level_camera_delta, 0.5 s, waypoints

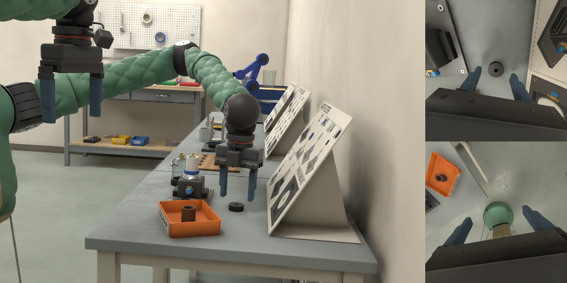R -247 105 824, 0 100 0, -41 0 -91, 110. L 76 324 1097, 0 100 0, 91 0 -42, 62. Camera 1166, 1 17 98, 100 -5 0

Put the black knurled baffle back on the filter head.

R500500500 L500527500501500499492
